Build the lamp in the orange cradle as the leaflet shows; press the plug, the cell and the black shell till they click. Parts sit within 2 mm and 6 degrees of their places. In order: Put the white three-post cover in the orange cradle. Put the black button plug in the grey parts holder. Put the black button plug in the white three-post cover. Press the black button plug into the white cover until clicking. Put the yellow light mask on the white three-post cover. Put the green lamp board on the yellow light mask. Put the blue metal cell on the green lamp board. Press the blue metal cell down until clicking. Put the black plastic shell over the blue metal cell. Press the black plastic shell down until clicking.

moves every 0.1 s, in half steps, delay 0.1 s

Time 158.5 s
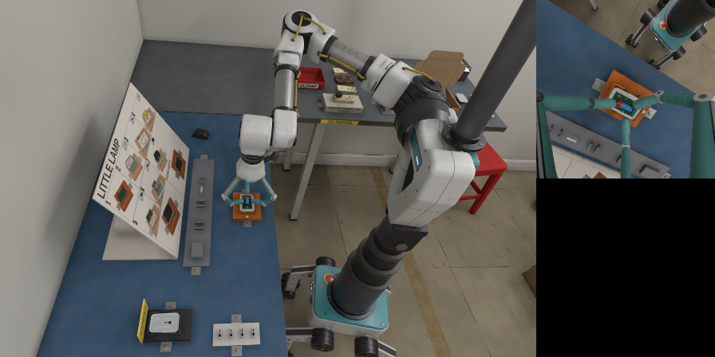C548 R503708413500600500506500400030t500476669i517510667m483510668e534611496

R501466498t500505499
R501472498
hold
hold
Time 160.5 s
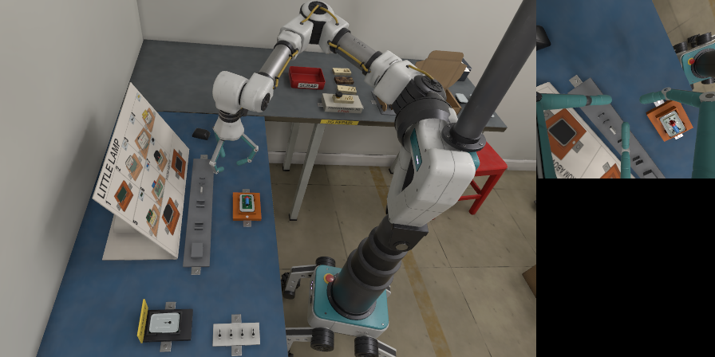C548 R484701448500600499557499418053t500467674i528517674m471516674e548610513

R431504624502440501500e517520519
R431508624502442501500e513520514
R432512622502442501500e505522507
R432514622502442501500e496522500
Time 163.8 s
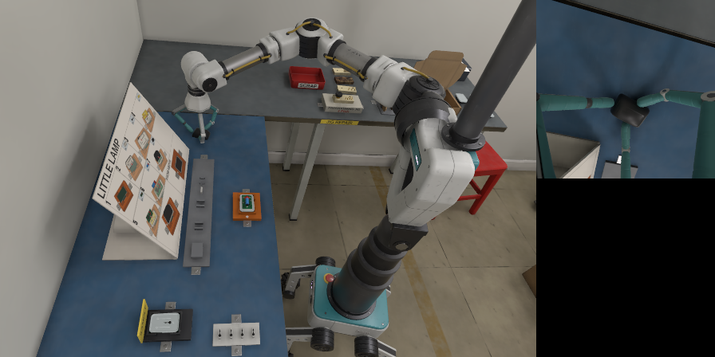C548 R458719493500600500597500477041t500473668i524513668m476513668e547623513

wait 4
R502494497
R502486497
R502472497
R501460498m505499499e498484499
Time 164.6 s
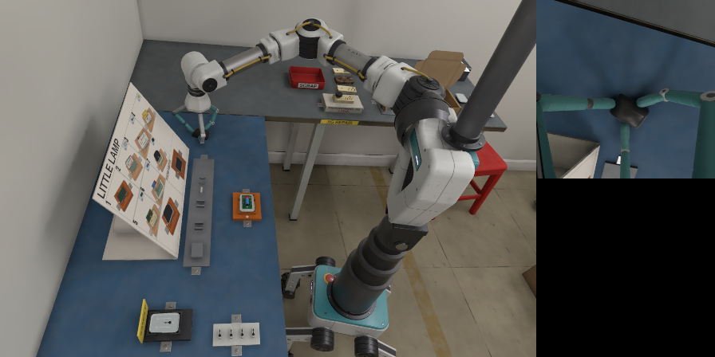C548 R459718493500600500597500477040t500475666i524513667m476513667e547623513

R503458499e500480500
R503464499
Rm505499498
hold
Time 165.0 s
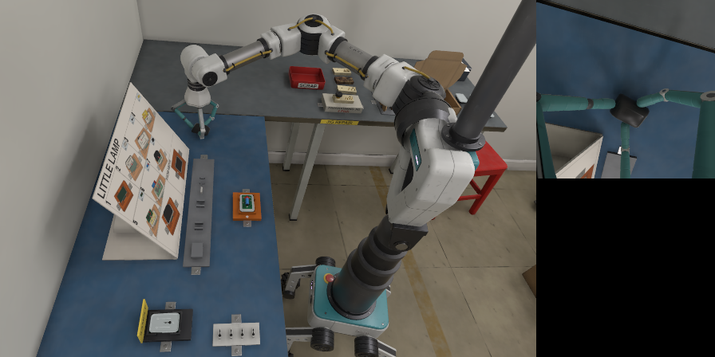C548 R459712493500600500597500477040t500475666i524513667m476513668e547620513

R501494498
hold
Rt500501500
R502496497
hold
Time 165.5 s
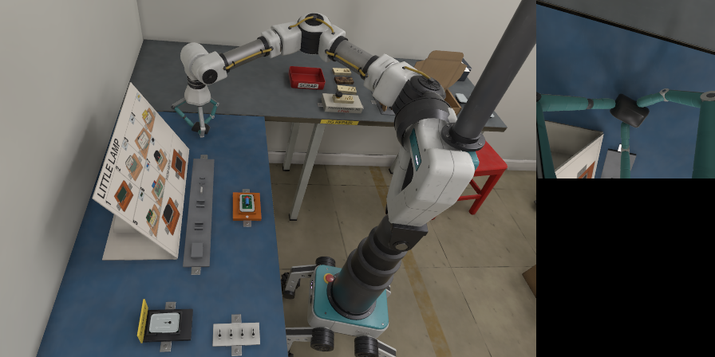C548 R459712493500600500597500477040t500475667i524513667m476513668e547619513

hold
hold
R502496497
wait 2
R510492487500506500500
R518488473500512500500
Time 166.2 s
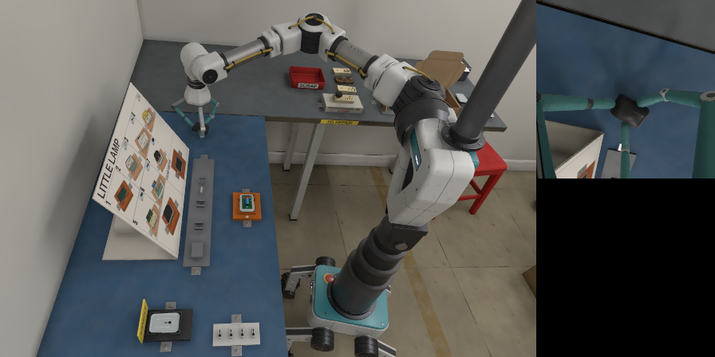C548 R459711493500600500597500477040t500475667i524513667m476513668e547619513

R533480447500524500500
R544474424500536500500
R557468401500546500500
R564464389500552500500e509476505
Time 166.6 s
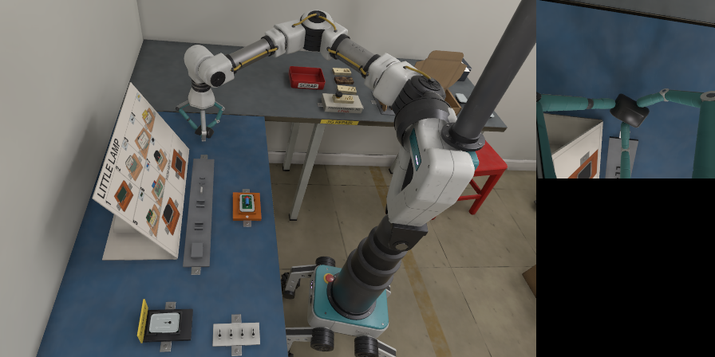C548 R465708482499600500592500460040t500475667i524513667m476513668e550617515

R570464383501556498500e506472501
R572468380501558498500e499472495
R573472378499558497500m506499498e493480492
R574478376498558499500e487482486
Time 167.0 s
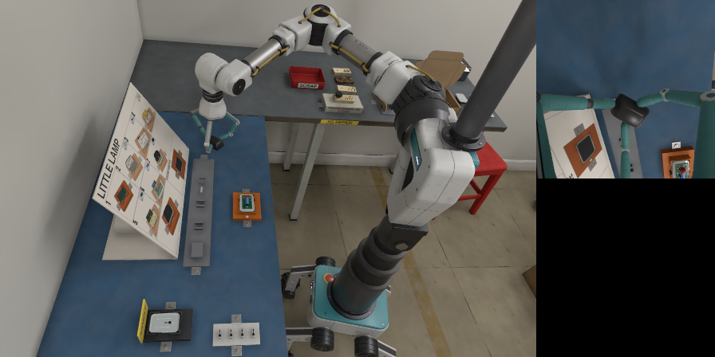C548 R476703463499600501575501433040t500475667i524513667m476513668e550612515

R574484376498558499500e481484480
R574490376498558499500
R574498376498558499500m505499497
R572504375498558499500
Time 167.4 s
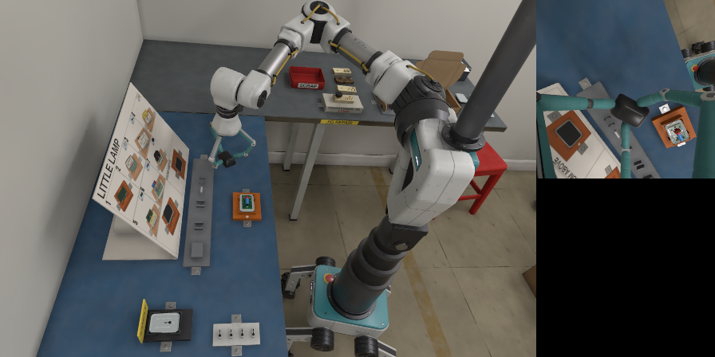C548 R487701443499600500549501413040t500475667i524513667m477513667e546610511

R574508376498558499500
R572510380500556500500e456496449
R565512392500550500500m505499498e459496451
R555516409500544500500i495499498e463500453
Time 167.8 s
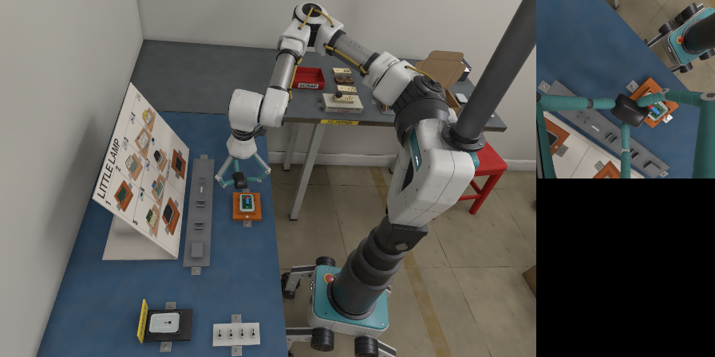C548 R500703421499600501517501401040t500475667i524513667m476513667e539609502

R536524438498530499500
R522534466
R507534488
R505530496
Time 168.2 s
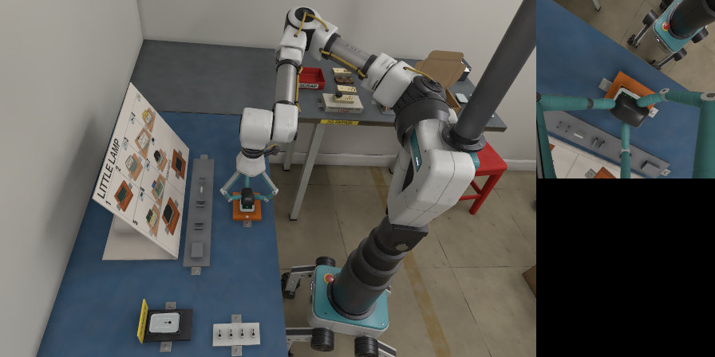C548 R503708416500600500507500400040t500475667i524513667m476513667e535611498

R501518498
hold
hold
hold
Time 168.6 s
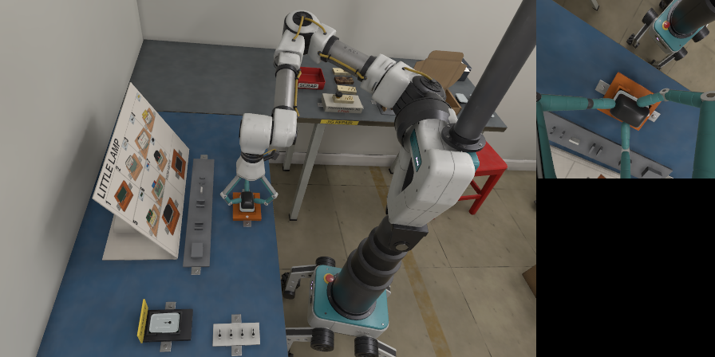C548 R503711416500600500507500400040t500475667i524513667m476513667e535613498

hold
hold
Ri494499498m505499499
hold
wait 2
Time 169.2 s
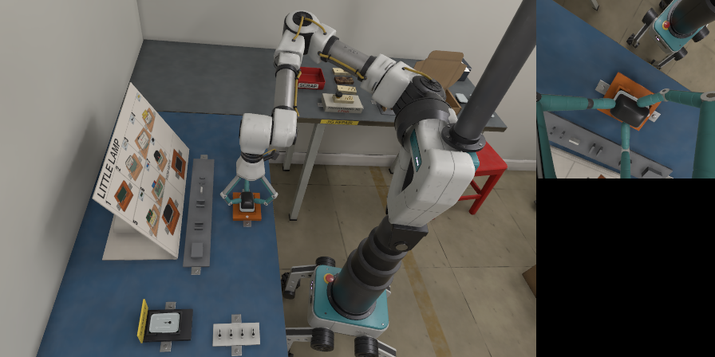C548 R503711416500600500507500400040t500475667i524513667m476513667e535613498

hold
R501500498
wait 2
R503502499
R503506499t500500501
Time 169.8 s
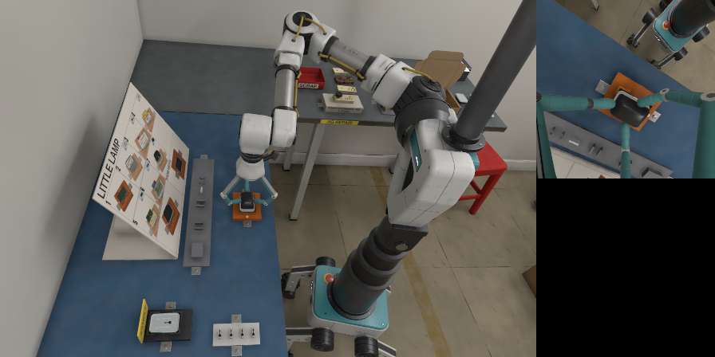C548 R503711416500600500507500400040t500475667i524513667m476513667e535613498

R503512499m506499498
R501512498
R501508498t500501499
R501504498
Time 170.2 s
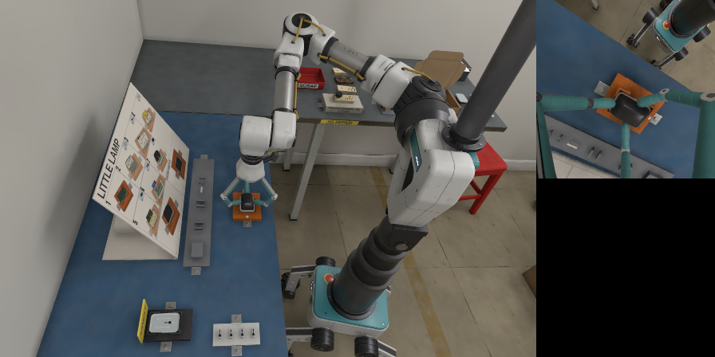C548 R503713416500600500507500400040t500475667i524513667m476513667e534614498

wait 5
R501498498i497500499m503500499
Ri499500500m501500500
R501494498t500499500i501500500m499500500
R501492498t500498500i502501500m498501500
R501486498t500497500i503501502m497501501
